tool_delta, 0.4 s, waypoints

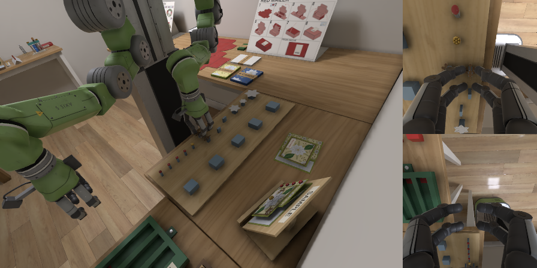R -367 401 242, 2 100 3, -71 0 70, 22, tips 18 -19 131, 18 19 130, -18 19 131, -18 -19 130. L -88 475 542, 3 100 2, -71 0 70, 14, tips 18 15 147, 18 -15 146, -18 -11 146, -18 12 146. Base. Camera 1312, -12 67 73, 98 18 0

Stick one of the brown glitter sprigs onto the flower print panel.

R500500500500500500499t500499500i500500500m500500499r500500500 L500496500500500500486t500498499i500503499m500501500r500499500 B500500500
